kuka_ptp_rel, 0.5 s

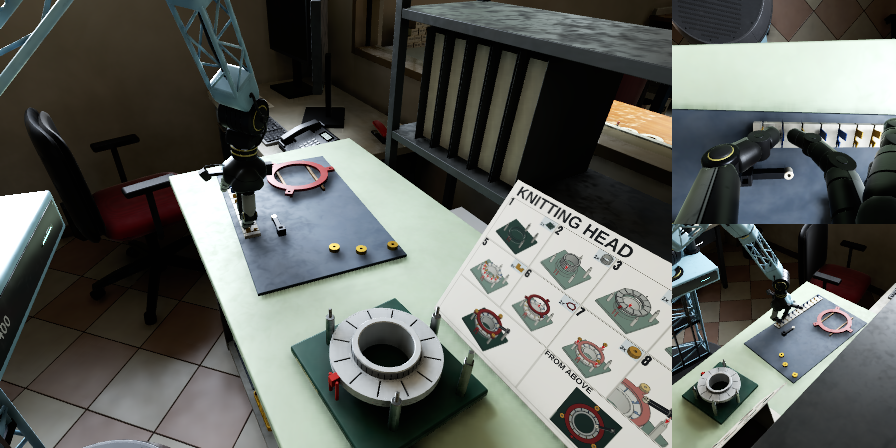R joints -22 43 20 113 -14 28 -46, 501 392 45, -10 8 -99, -9 99 9, 8, tips 0 -17 176, 30 125 157, 0 14 178, -30 125 157. Torso joints 580. Base. Camera 476 -516 632, 23 79 -57, 96 -28 0

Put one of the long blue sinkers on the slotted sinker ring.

PTP_REL {A1 -0.02, A2 0.05, A3 -0.02, A4 -0.04, A5 -0.01, A6 0.00, A7 0.00}
GRIP(0.0)
SET_thumb({thumb_x 0.0, thumb_y 6.6, thumb_z 0.1})
SET_middle({middle_x 0.0, middle_y -7.5, middle_z 0.1})
